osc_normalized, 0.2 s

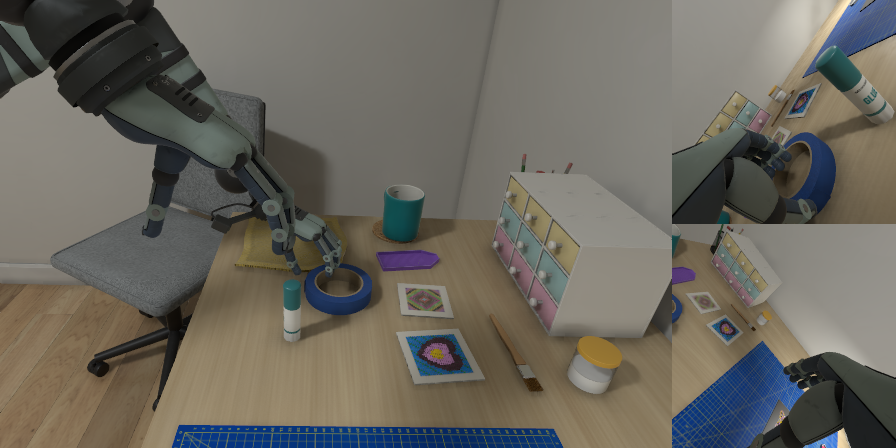R 501 -43 1035, 0 0 -100, 100 0 0, 81, tips 13 -10 103, 18 89 104, 3 90 105, -11 90 102. L 576 265 786, 24 -8 -97, -91 32 -25, 45, tips 12 -10 105, 18 -69 106, 4 -68 106, -10 -68 102. Camera 577 -349 1208, 5 88 -48, 100 -3 5

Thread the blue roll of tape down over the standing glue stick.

[0.000, 0.000, 0.000, 0.000, 0.000, 0.000, -1.00, 0.000, 0.000, 0.000, 0.000, 0.000, 0.000, 0.000, 0.000, 0.000, 0.000, 0.000, 0.000, -0.002, 0.003, -0.105, 0.000, 0.000, 0.000, 0.08, 0.000, -0.010, 0.000, 0.000, 0.013, 0.000, 0.000, 0.016, 0.000, 0.000, 0.013, 0.000]
